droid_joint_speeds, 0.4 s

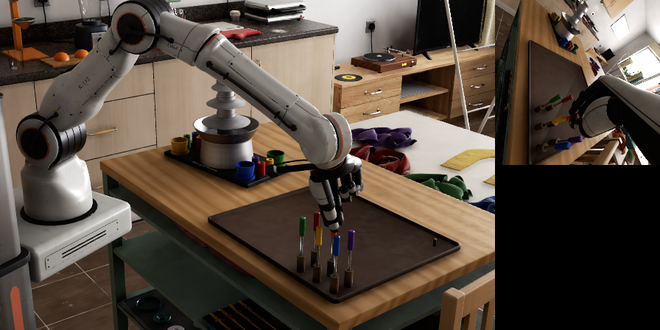R joints 79 37 85 23 83 -158, 332 -557 1015, 18 -15 -97, 86 50 8, 3, tips 22 54 176, 34 77 178, 9 79 178, -14 57 92, -30 56 83. Torso joints 595. Base. Camera -938 -1165 1703, 78 51 -37, 55 -84 0

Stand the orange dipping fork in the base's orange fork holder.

[0.00, -0.21, -0.18, -0.22, 0.35, 0.16, 1.00, 0.002, 0.000, 0.000, -0.001, -0.003, -0.003, 0.000, 0.000, 0.000, 0.000, 0.000, -0.008, 0.001, 0.003, -0.008, 0.000, 0.000, 0.000, 0.000]
